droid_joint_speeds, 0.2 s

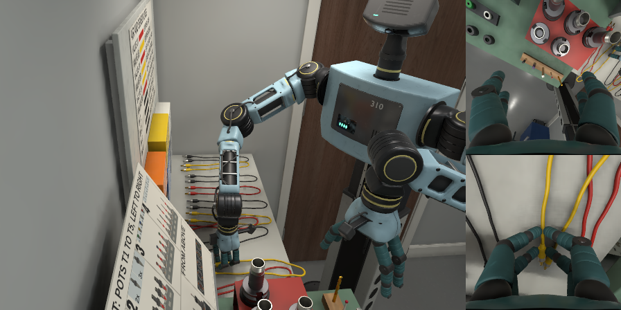R joints 60 26 -96 74 67 -66 -20, 476 -122 825, 0 0 -100, 25 97 0, 1, tips 19 -9 130, 19 8 130, -19 10 129, -19 -14 129. L joints 80 56 -63 102 -91 109 -46, 472 272 1175, 0 0 -100, 0 -100 0, 112, tips 19 66 131, 19 -66 131, -19 -66 131, -19 66 131. Torso joints 824. Base. Camera 952 484 1646, -54 -68 -49, -80 60 5

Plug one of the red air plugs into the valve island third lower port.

[-0.04, -0.02, 0.00, -0.06, -0.02, 0.04, -0.02, 1.00, 0.000, -0.051, 0.018, 0.000, 0.065, 0.026, 0.000, 0.055, 0.022, 0.000, -0.039, 0.018, 0.00, 0.01, 0.00, 0.01, 0.00, 0.00, 0.00, 0.00, 0.000, 0.000, 0.000, 0.000, 0.000, 0.000, 0.000, 0.000, 0.000, 0.000, 0.000, 0.000, 0.000, 0.000, 0.000, 0.00]
